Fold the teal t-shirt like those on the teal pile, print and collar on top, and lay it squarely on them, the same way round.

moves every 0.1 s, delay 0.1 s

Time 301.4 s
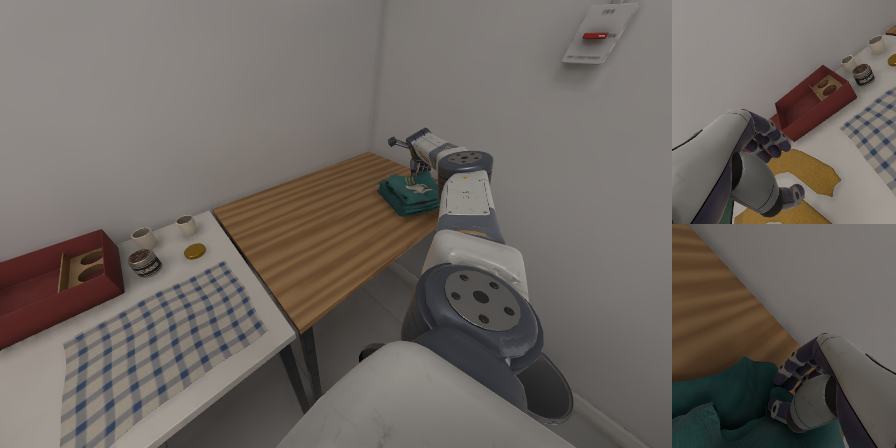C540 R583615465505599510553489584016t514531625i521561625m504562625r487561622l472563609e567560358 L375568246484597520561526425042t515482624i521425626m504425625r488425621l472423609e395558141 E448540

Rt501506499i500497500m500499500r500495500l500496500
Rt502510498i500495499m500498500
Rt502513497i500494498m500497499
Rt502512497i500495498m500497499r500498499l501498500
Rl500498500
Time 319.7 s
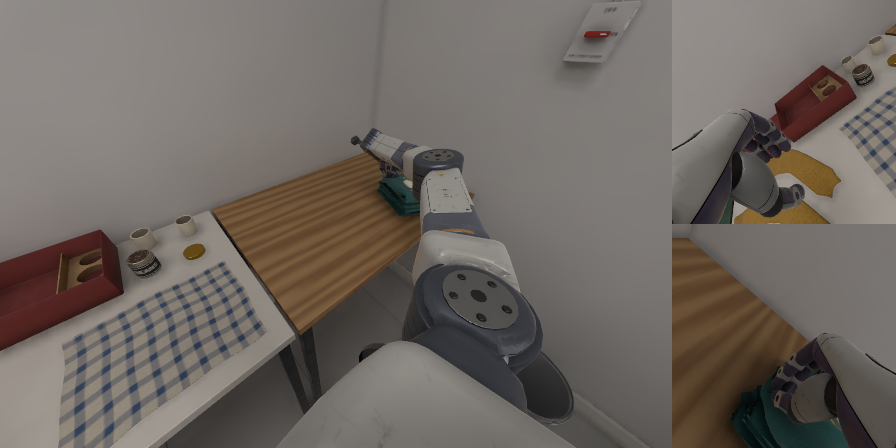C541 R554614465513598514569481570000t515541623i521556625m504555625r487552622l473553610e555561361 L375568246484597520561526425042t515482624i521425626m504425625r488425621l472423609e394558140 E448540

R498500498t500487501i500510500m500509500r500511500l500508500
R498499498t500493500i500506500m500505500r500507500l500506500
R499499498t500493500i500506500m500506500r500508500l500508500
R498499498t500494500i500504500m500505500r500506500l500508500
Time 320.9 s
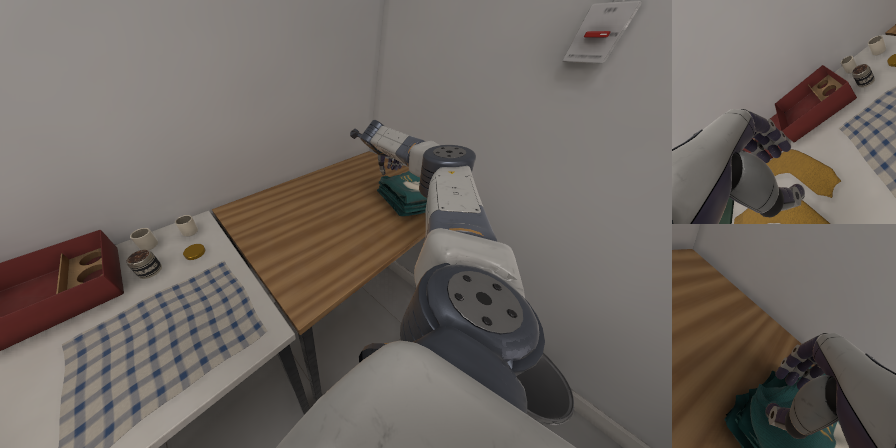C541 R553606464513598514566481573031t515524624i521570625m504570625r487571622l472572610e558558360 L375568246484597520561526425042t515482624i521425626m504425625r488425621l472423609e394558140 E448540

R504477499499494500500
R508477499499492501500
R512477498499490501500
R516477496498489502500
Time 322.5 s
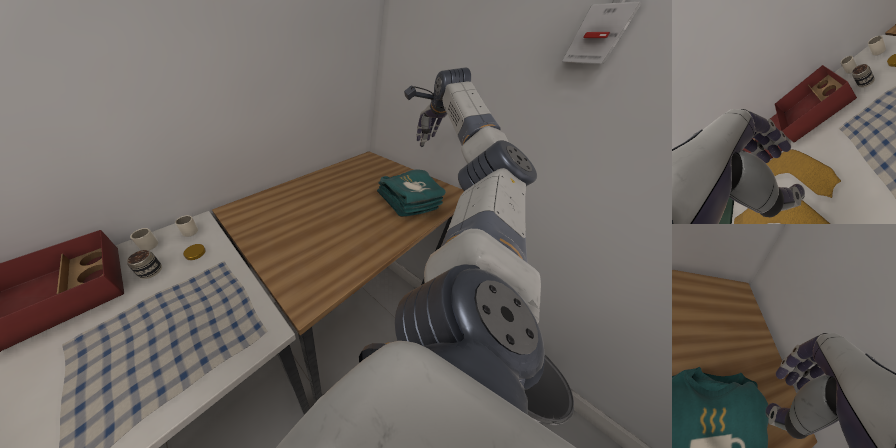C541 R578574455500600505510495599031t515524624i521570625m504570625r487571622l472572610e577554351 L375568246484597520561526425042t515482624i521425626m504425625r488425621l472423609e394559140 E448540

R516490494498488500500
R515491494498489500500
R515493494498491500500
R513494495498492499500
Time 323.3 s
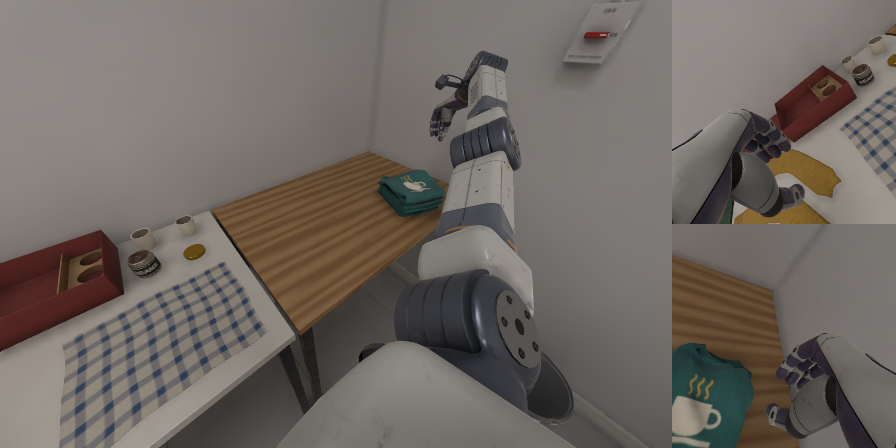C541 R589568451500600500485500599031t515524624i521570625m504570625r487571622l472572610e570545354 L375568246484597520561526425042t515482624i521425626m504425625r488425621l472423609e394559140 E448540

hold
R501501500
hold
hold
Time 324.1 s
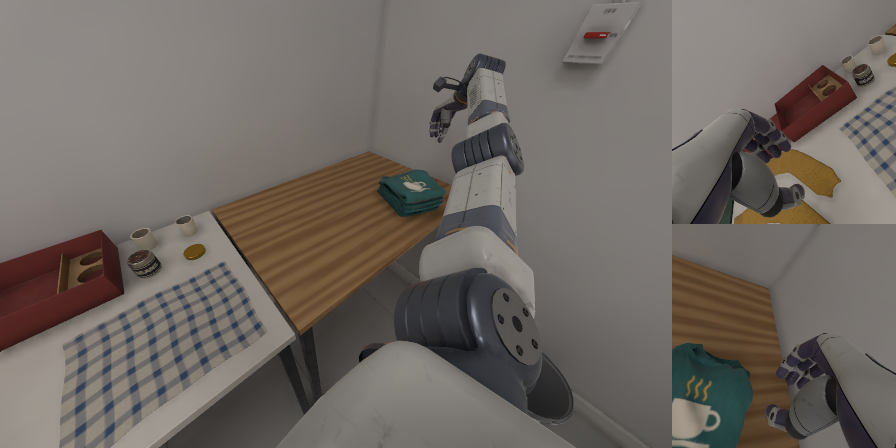C541 R589570452500600502489498599033t515523624i521571625m504571625r487571622l472574610e572547353 L375568246484597520561526425042t515482624i521425626m504425625r488425621l472423609e394559140 E448540

R495516509504512501500
R494518510505513500500
R493521511505513500500
R493523512505514500500
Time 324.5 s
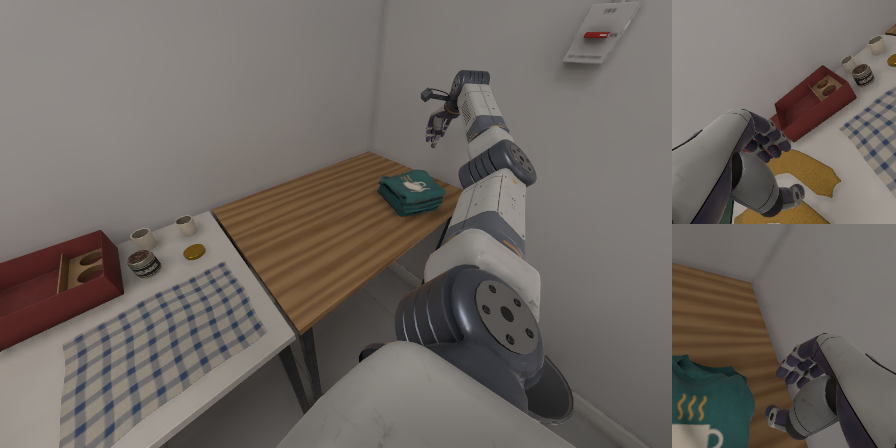C541 R586576456501600507506492600033t515522624i521571625m504571625r487571622l472574610e578554351 L375568246484597520561526425042t515482624i521425626m504425625r488425621l472423609e394559140 E448540

R493524513505514500500
R493525513505514499500
R493525512505513499500
R493526512505513499500
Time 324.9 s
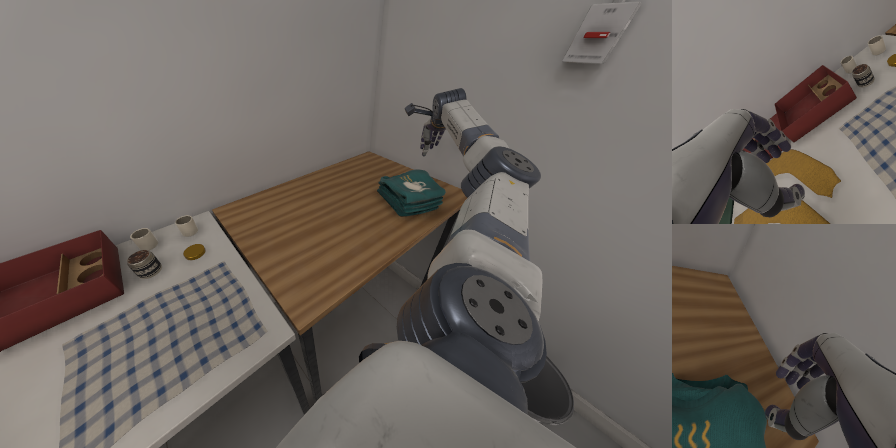C541 R584586461504599513525486596033t515522624i521571625m504571625r487571622l472574610e579556350 L375568246484597520561526425042t515482624i521425626m504425625r488425621l472423609e394559140 E448540

R494525512504513499500
R494524512503512499500
R494522511503510499500
R495520510503508498500
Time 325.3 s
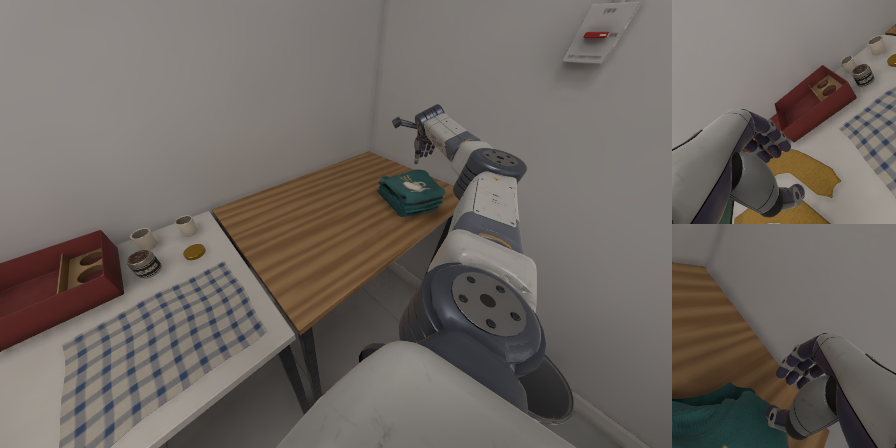C541 R581596466508598518540481590033t515522624i521571625m504571625r487571622l472574610e576557352 L375568246484597520561526425042t515482624i521425626m504425625r488425621l472423609e394559140 E448540

R497516508502506499500
R497512506501505499500
R499507503
R499503501
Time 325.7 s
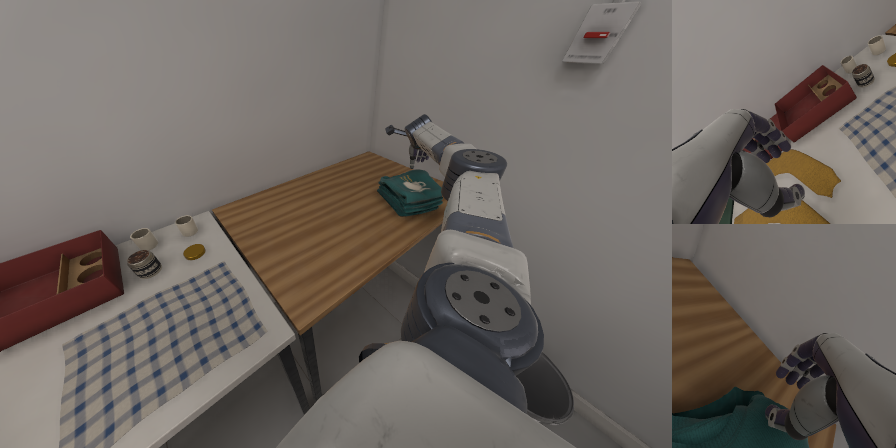C541 R580602469511598519547478585033t515522624i521571625m504571625r487571622l472574610e570559355 L375568246484597520561526425042t515482624i521425626m504425625r488425621l472423609e394559140 E448540

R501500499501501500500
hold
R500500500500500500500
R500502501t500501500l500499500
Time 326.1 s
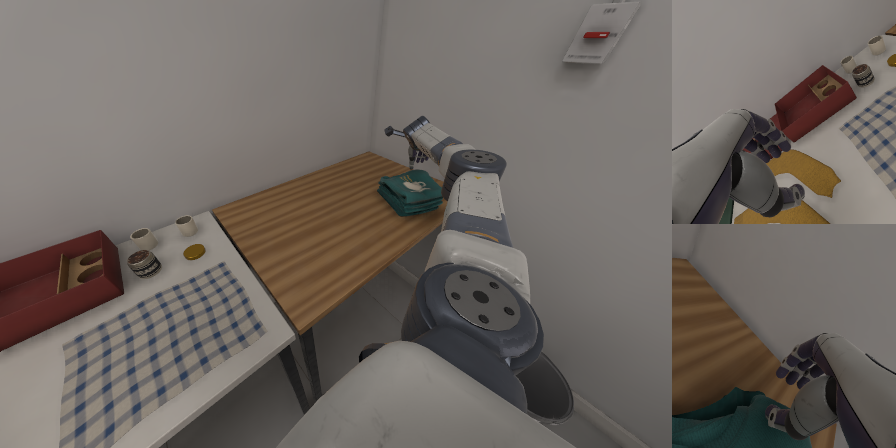C541 R580602469511597520548477585033t515522624i521571625m504571625r487571622l472574610e570559355 L375568246484597520561526425042t515482624i521425626m504425625r488425621l472423609e394559140 E448540

R500505501499499500500
R500509500499499501500t500503500i500498500m500499500r500499500
R500512499498499501500t501507499i500496499m500498499
R500513499498499501500t500502500i500499500m500499500r500494500l500494500
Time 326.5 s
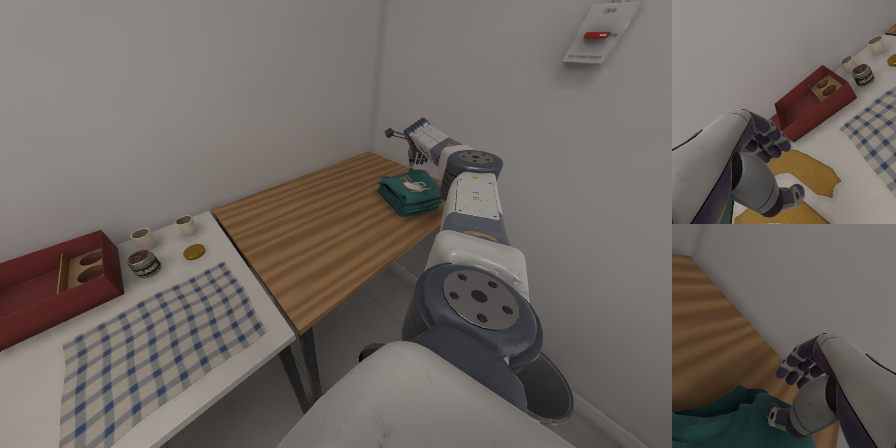C541 R580605469510598519547479586031t515524624i521570625m504570625r487571622l472573610e569559356 L375568246484597520561526425042t515482624i521425626m504425625r488425621l472423609e394559140 E448540

R500514500498499501500t500499500r500499500l500499500
R501514500498499501500t499500500i500499500r500495500l500495499
R500514500t500498500i500500501m500499500r500502500l500502499
R501513500499499501500t500501500i500499500r500496500l500496500
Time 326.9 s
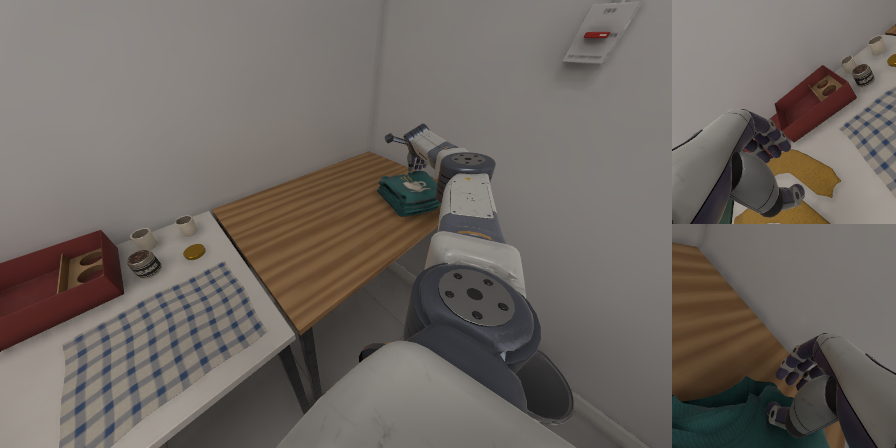C541 R580610469509598516546482587028t515526624i521568625m504570625r487567622l472569609e567561357 L375568246484597520561526425042t515482624i521425626m504425625r488425621l472423609e394559140 E448540

R500511500499499501500t501505499i500497499m500498499
R500507500t500500501i500500499m500499500r500501500l501501500
R499504500499499500500t500498501i500501500
hold
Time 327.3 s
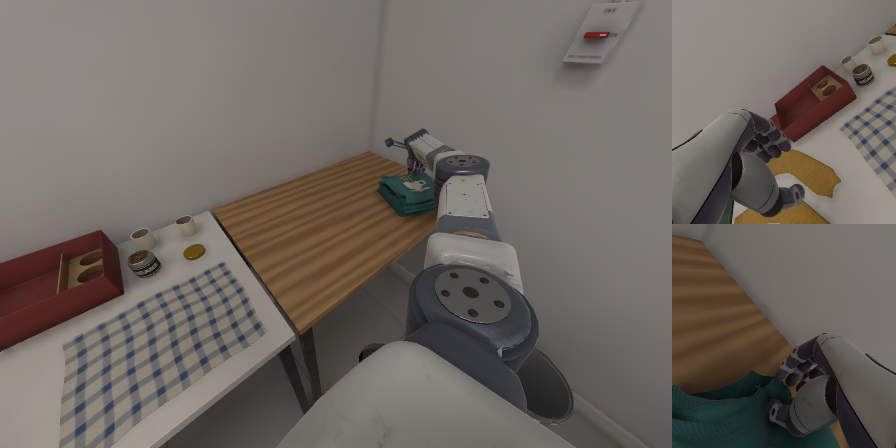C541 R580614469507599515545483587025t515528624i521567625m504568625r487566622l472568609e566562357 L375568246484597520561526425042t515482624i521425626m504425625r488425621l472423609e394559140 E448540

Rt500496501
Rt500496501
Rt500498500r500497500l500497500
Rt500503500i500498500m500499500r500495500l500495500
Rt501508498i500496499m500498499
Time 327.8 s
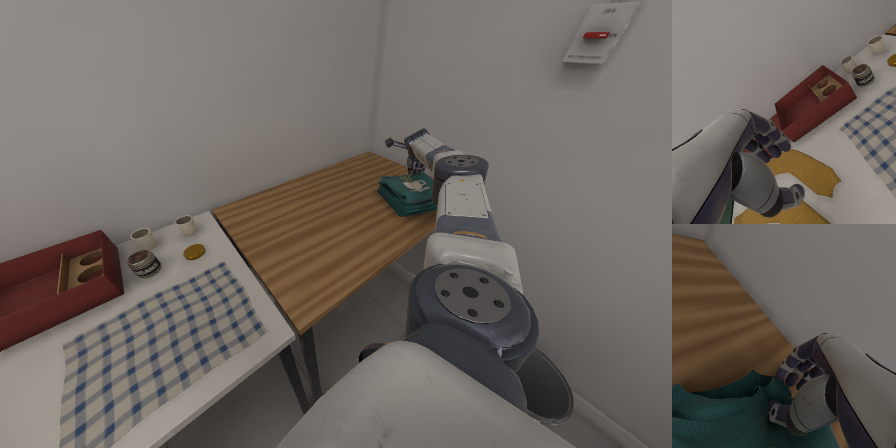C541 R580614469507599515545483588026t515528624i521568625m504568625r487567622l473569609e565562357 L375569246484597520561526425042t515482624i521425626m504425625r488425621l472423609e394559140 E448540

Rt501510498i500495499m500497499
Rt501509498i500495499m500497499r500498500l500498500
hold
Rt500504499m500498500r500498500l500498500
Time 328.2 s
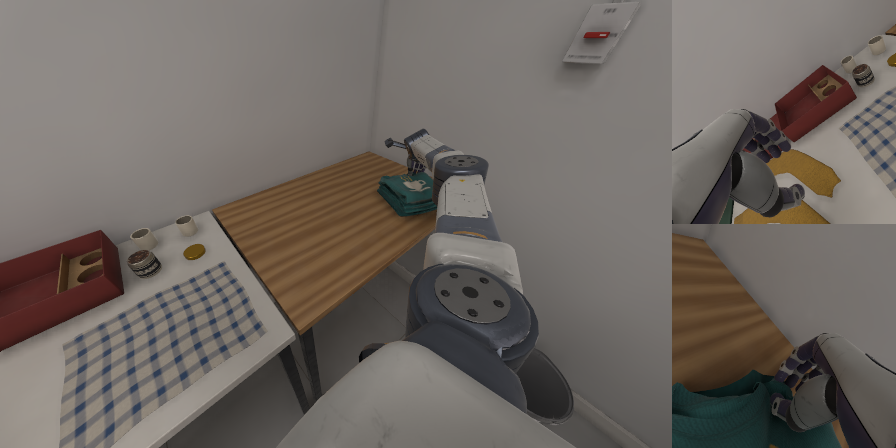C541 R580614469507599515545484588012t516537622i521563624m504565624r487563622l473565609e565562357 L375568246484597520561526425042t515482624i521425626m504425625r488425621l472423609e394559140 E448540

Rt500503499i500498500m500498500r500498500l500498500
Ri500498500m500498500
Rt500502500m500498500r500498500l500498500
Rt500502500i500498500
Rt500502500m500498500
Rt500502500i500498500m500498500r500498500l500499500
Rt500502500i500497500m500498500l500498500
Rt500503500m500498500r500498500
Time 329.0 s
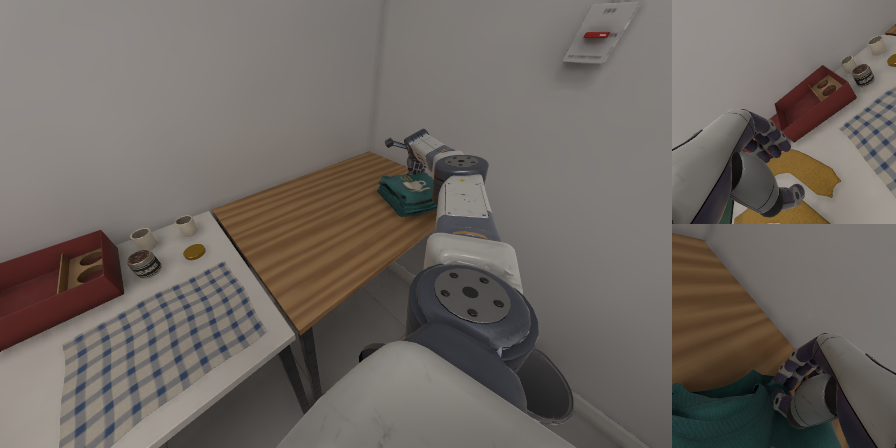C541 R580614469507599515545483588004t516541622i521560624m504561624r487559622l473561609e565562357 L375568246484597520561526425042t515482624i521425626m504425625r488425621l472423609e394559140 E448540

Ri500497499m500498500r500498500l500498500
Rt501503499i500497499m500497500r500498500l500498500
Rt501504499i500497499r500498500l500497500
Rr500498500
Ri500497499
Ri500496499m500498499
Rr500499500
Rt500504499
R500499500l500499500
R500497501501500500500
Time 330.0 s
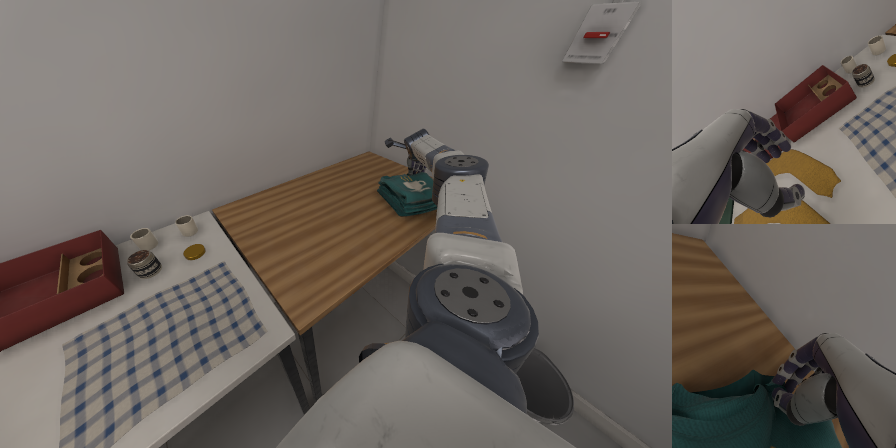C541 R580614469507599515545483588000t516543622i521558625m504557624r487554622l473557609e565562357 L375568246484597520561526425042t515482624i521425626m504425625r488425621l472423609e394559140 E448540

R501494501t500505498i499496499m500498500r500499500
R500493501502500499500
R500493502502500498500i499495499
R499494503503500498500l500499500
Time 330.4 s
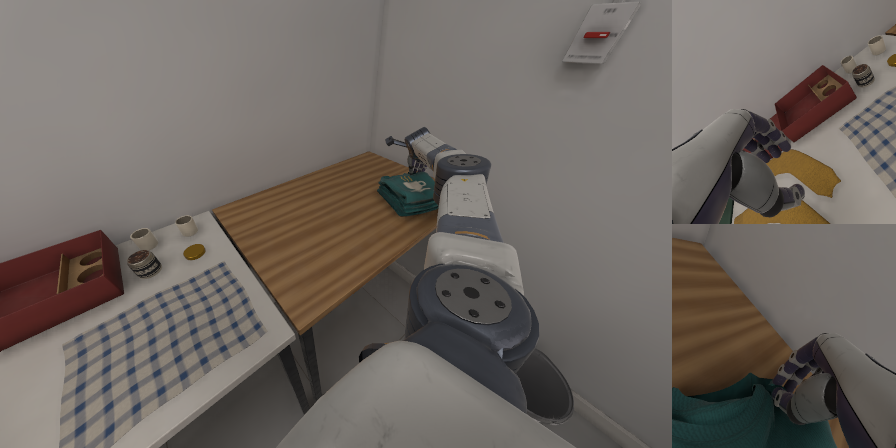C541 R580612469508598516545482587000t515543622i521558625m504557625r487554622l473556609e566562357 L375568246484597520561526425042t515482624i521425626m504425625r488425621l472423609e394559140 E448540

R500495503504500498500
R500496504504500498500t501506498r500499500
R501497505505499498500
R500498506505499498500m500498499
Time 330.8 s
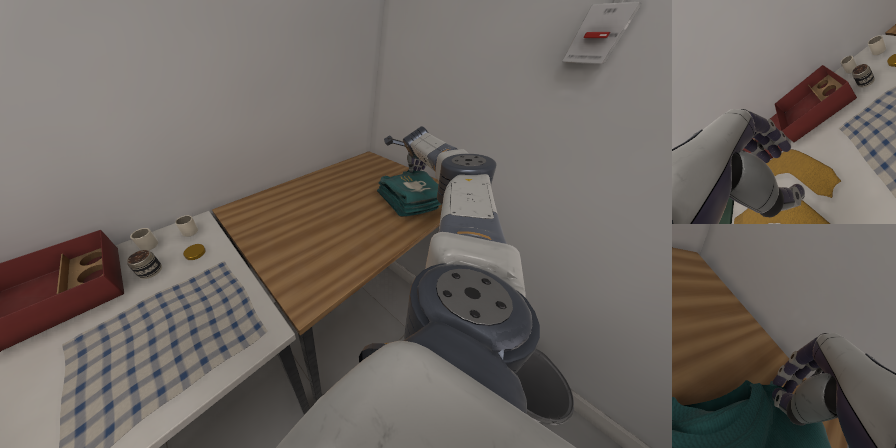C541 R580610470511597521544477587000t515543622i520557625m504556625r487553622l472555609e568561356 L375568246484597520561526425042t515482624i521425626m504425625r488425621l472423609e394559140 E448540

R500499505505499497500i500495498
R499499505505499497500
R500500505505499497500
R500501505505499498500
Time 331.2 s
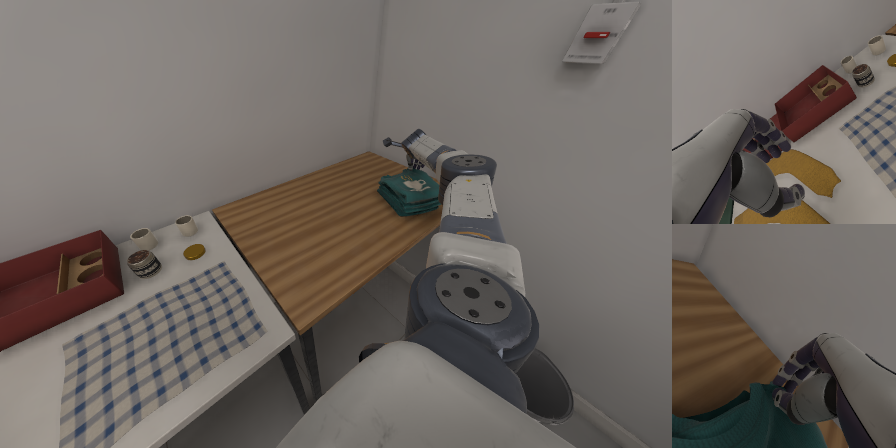C541 R580609473514595528542469585000t515543623i521557625m504556624r487552622l472555609e568561356 L375568246484597520561526425042t515482624i521425626m504425625r488425621l472423609e394559140 E448540

R499502505504499498500
R499502504504499499500
R500502503503499499500
R501501502502500499500
